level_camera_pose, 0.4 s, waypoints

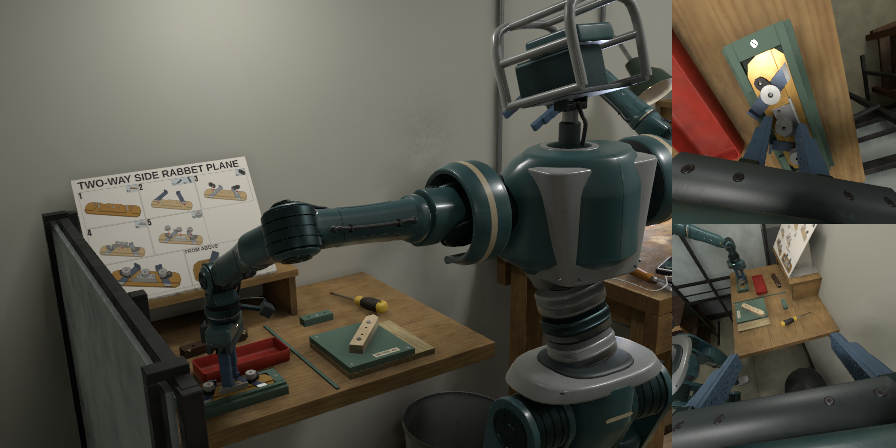R 449 259 1781, -79 58 -22, -36 -14 92, 110. L -241 664 1274, 1 100 0, -9 0 -100, 29. Base. Camera 714, -1 27 96, 100 5 0
R612565695421558478464486592110 L440666568501600500491500400029 B500500500

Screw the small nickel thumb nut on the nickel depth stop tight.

L440659568495600505518506402060
